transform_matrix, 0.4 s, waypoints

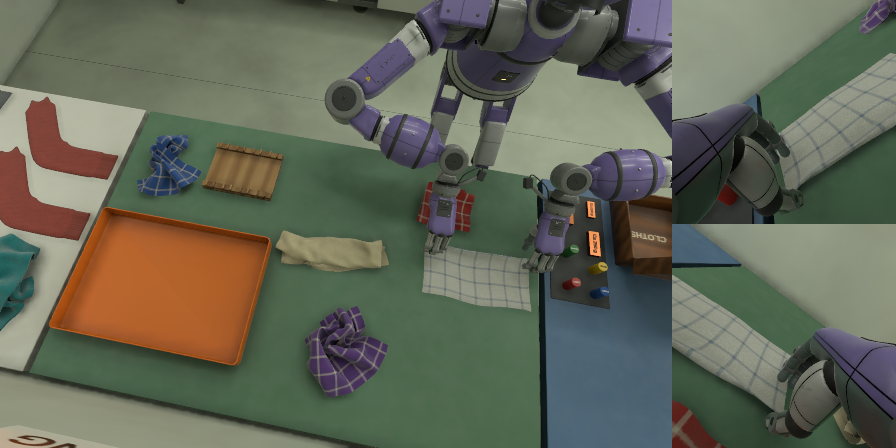R 494 -109 37, 20 1 -98, 98 3 20, 39, tips 15 20 125, 21 74 126, 4 74 126, -13 75 122. L 492 127 40, 20 0 -98, -98 2 -20, 42, tips 15 -19 124, 21 -75 125, 4 -76 125, -13 -76 121. Base. Camera 880 -323 971, -37 -6 -93, -19 98 2
right matrix: -0.030 0.979 0.203 0.494 1.000 0.028 0.009 -0.109 0.003 0.203 -0.979 0.037; gripper: 0.039; thumb: 0.015 0.020 0.125; index: 0.021 0.074 0.126; middle: 0.004 0.074 0.126; ring: -0.013 0.075 0.122
left matrix: -0.016 -0.980 0.200 0.492 -1.000 0.016 0.000 0.127 -0.003 -0.200 -0.980 0.040; gripper: 0.042; thumb: 0.015 -0.019 0.124; index: 0.021 -0.075 0.125; middle: 0.004 -0.076 0.125; ring: -0.013 -0.076 0.121
base: 0.000 0.000 0.000

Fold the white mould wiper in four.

right matrix: -0.173 0.976 0.131 0.501 0.985 0.171 0.027 -0.108 0.004 0.134 -0.991 0.063; gripper: 0.046; thumb: 0.015 0.016 0.125; index: 0.021 0.077 0.126; middle: 0.004 0.078 0.125; ring: -0.013 0.078 0.122
left matrix: -0.159 -0.979 0.128 0.493 -0.987 0.158 -0.021 0.126 0.000 -0.130 -0.992 0.064; gripper: 0.046; thumb: 0.015 -0.016 0.124; index: 0.021 -0.077 0.125; middle: 0.004 -0.077 0.125; ring: -0.013 -0.078 0.121
